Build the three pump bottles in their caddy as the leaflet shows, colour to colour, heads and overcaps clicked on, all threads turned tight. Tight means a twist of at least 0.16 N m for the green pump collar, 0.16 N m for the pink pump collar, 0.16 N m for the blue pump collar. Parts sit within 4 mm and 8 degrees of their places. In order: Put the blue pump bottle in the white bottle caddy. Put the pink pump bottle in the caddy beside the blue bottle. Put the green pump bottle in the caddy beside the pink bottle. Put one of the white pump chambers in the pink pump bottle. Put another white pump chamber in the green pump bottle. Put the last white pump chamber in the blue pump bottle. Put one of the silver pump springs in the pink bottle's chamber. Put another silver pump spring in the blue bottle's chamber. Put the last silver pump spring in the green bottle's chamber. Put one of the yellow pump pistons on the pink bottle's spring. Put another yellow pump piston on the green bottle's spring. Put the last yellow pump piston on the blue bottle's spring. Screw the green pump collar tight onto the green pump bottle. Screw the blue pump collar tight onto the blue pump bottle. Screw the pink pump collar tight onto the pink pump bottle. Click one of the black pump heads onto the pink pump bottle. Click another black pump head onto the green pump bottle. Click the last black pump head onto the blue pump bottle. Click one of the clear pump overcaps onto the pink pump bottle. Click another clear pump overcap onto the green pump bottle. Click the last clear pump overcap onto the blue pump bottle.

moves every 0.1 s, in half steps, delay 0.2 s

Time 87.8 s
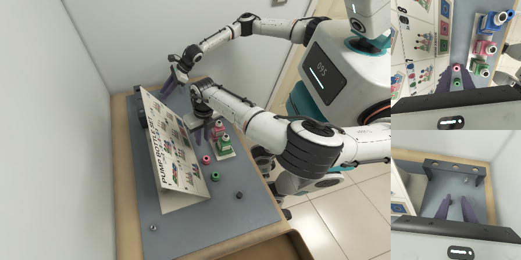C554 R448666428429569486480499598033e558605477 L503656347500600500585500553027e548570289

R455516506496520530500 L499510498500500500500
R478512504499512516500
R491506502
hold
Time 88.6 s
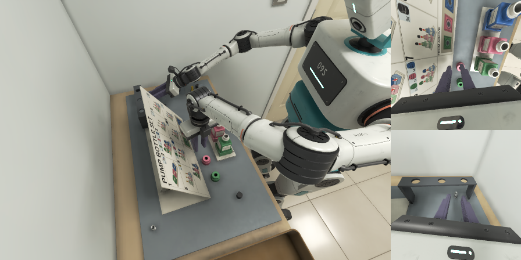C554 R437669430414550497496500600033e557617470 L502659345500600500585500553027e548571289

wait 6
R485508500
R471518500
R455526498502500501500
R446530499
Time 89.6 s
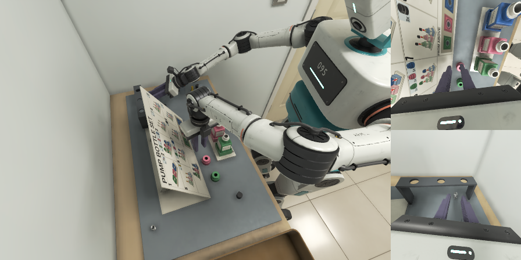C554 R432672430414550497496500600033e556618467 L502659345500600500585500553027e548571289

R452526499
R467520499500502500476
R484510499
R494502500
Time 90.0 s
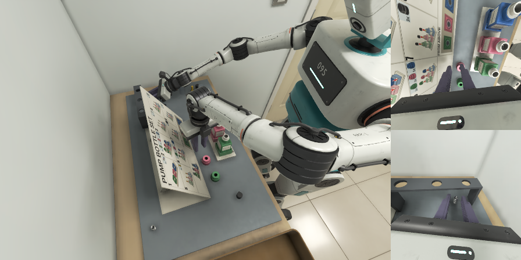C554 R424677429414550497497500600033e550619453 L502659345500600500585500553027e548571289

hold
hold
hold
R500498500 L501500496500500500507
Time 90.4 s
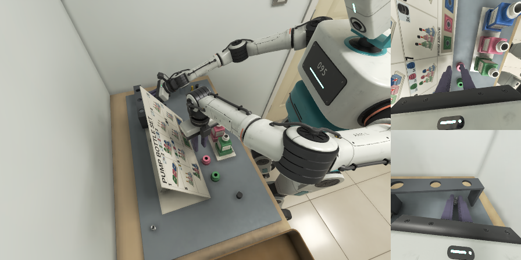C554 R423677429413550498497500600013e549619452 L502659345500600500585500553027e548571289

R500488500500500500496 L508500479501498502500
R504480499 L516500459505494504500
R520484495 L529498427509488505500
R536494491 L539500399512486508500e560488382
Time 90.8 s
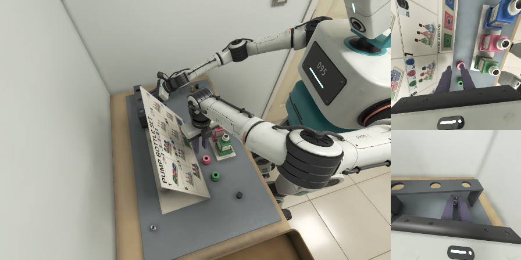C554 R424674429413550498497500600013e549618454 L505659339498600503583500556032e550571283

R544498490 L540500387514484510500
R544496490 L537498384514484510500
R543498489 L525500380512484510500
R540496491 L511500379512484510500e597522413
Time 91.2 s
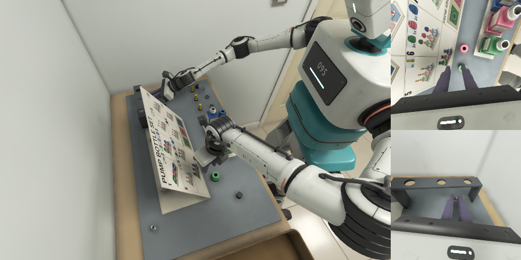C554 R433673427413550498497500600013e555620463 L513659314489599512576501565034e567570256

R524478494 L484500381512482510500e582522438
R514462496 L456500390512482510500e557526460
R536448483500502500500 L421500411509484511500e513516489
R569444470500508500500e515484533 L396500435509484513500
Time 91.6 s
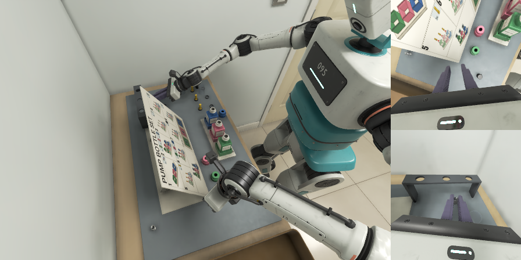C554 R438669426413550498497500600013e558619468 L509659292480596519568500573034e585576241

R590448461500510500500e517492528 L379500457509482513500
R600456455500510500500e515500519 L371502472509482513500
R605464453500510500500e510508507 L369510480508484515500
R604466455501510498500e503510497 L374522483508484515500
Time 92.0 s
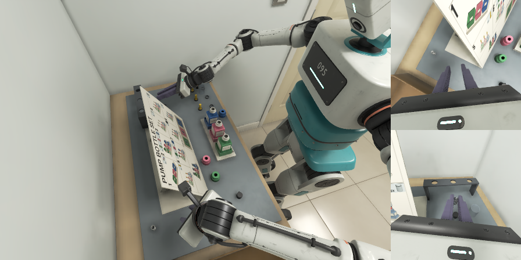C554 R460656416413550504504500600013e561618475 L481659280468592523557499582034e576578246

R605466453501512498500e494510486 L397536488506484514500
R605468453500512500500e488514476 L426546491505486512500
R605470451500510500500e483520464 L455540496504492509500
R605472451500510500500e479524450 L479530500500496506500
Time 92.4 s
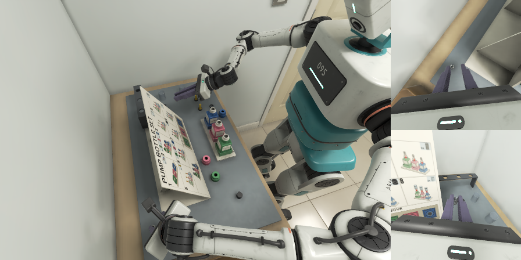C554 R480650408414550510511500599013e561620473 L463666276459588524549499587034e563587257

R607474451500512500500e474526437 L493516502499496504500
R602476450500510500500e480538424
R571482454500504500500e521588419
R539494478500504500500e572632421
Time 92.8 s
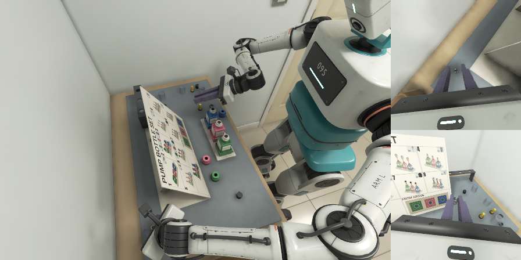C554 R505643396414549515518501598013e557626460 L460670276456587523547500588034e562590258

R524502496502506501500e586618431
R523500498e575582440
R526498491501504502500e557554445
R524502490500504500500e544538454
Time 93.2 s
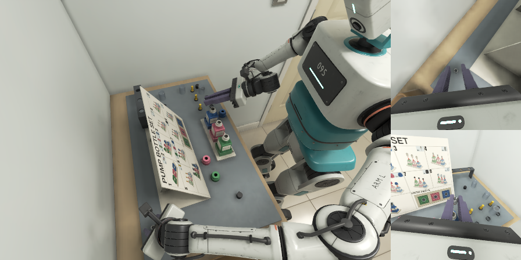C554 R510642394415550517520500598013e572649446 L460670276456587523547500588034e562590258

R521506491500504500500e532524469
R519510493e521514483
R512508495
hold
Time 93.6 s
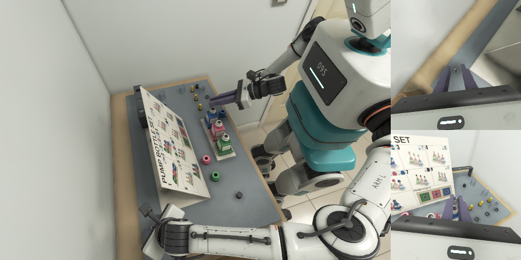C554 R515644392416550520523500597013e580655439 L460670276456587523547500588034e562590258

hold
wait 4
R502502501e507506496 L496508499
R504506501e516510494 L494518498502502501500
R504512501e524510496 L496528499
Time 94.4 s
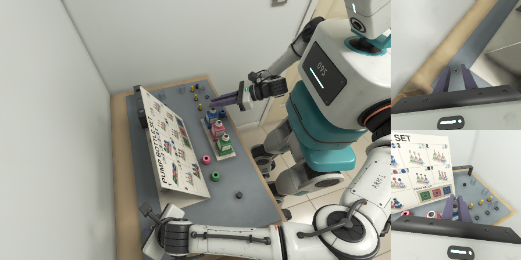C554 R516644392416550519522500597013e581656438 L460671276456587523547500588034e562591259

R502514499e526510497 L498532499500500500500
R500516500e524510496 L500528500
R500516500e523510498 L500522500
R500516500e523510498 L500512500
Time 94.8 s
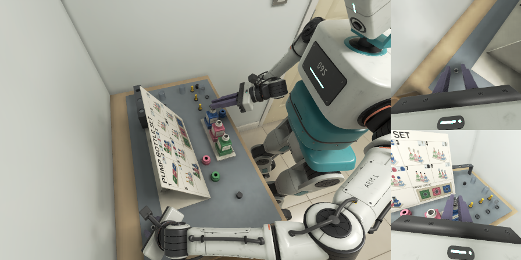C554 R516647392416550520523500597013e586658438 L459677276456587524547500588034e560595261

R500512500e521508498
R500508500
R500502500
hold
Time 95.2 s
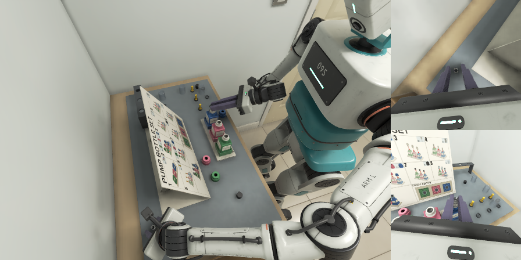C554 R516650392415550519522500597013e590660437 L459678276456587524547500588034e560596261

hold
R500500500500500500513 L500500500500500500475
hold
hold
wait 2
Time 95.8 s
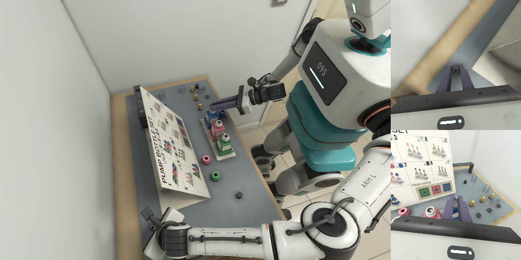C554 R516650392415550519522500597026e590660438 L459678276456587524547500588013e560596261

hold
R500490500500500500506e501502488 L500488500
R500472500e504504470 L500468500
R493466517499504496500e512506458 L519450499
R481478546496508486500e517506453 L555442505
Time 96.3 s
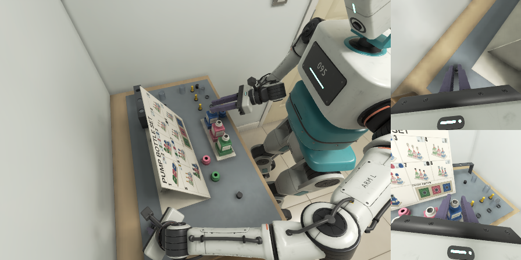C554 R516648392416550519522500597032e590661435 L459676276456586524547500588013e561594260

R472498571493510479500e522508450 L585444507
R467522586494512476500e527506449 L609456510
R463542594493516473500e514500456 L621468511
R463552595491516473500e490496483 L625474513
